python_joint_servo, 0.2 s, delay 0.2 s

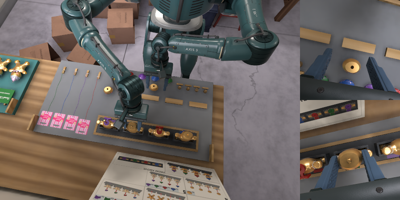R joints 100 22 -104 75 84 -70 -126, 619 -109 120, 36 0 -93, 1 -100 1, 44. L joints 98 7 -101 105 73 -82 -78, 419 -45 90, 38 1 -93, 2 -100 0, 66. Torso joints 329. Base. Camera 733 -22 746, -35 -6 -94, -17 98 1
right.servo_j([1.744, 0.384, -1.820, 1.303, 1.474, -1.217, -2.196])
right.gripper.move(0.044)
left.servo_j([1.708, 0.121, -1.768, 1.839, 1.271, -1.434, -1.362])
left.gripper.move(0.066)
torso.move(0.329)
base.move(0.000, 0.000, 0.000)

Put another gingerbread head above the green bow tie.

right.gripper.move(0.034)
left.servo_j([1.691, 0.061, -1.770, 1.849, 1.259, -1.452, -1.293])
